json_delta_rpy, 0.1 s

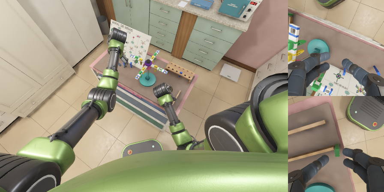R 428 -238 120, 0 0 -100, -56 83 0, 26, tips 0 -22 145, 12 21 147, -12 21 146. L 684 10 270, -7 -21 -98, 48 85 -21, 23, tips 0 20 146, 12 -20 147, -12 -19 146. Base. Camera 95 -15 934, 43 -10 -90, -22 -98 0

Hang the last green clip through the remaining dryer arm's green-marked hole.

{"right": {"position": {"x": 0.6, "y": 1.7, "z": -9.8}, "rotation": {"roll": -0.4, "pitch": 0.2, "yaw": 0.0}}}
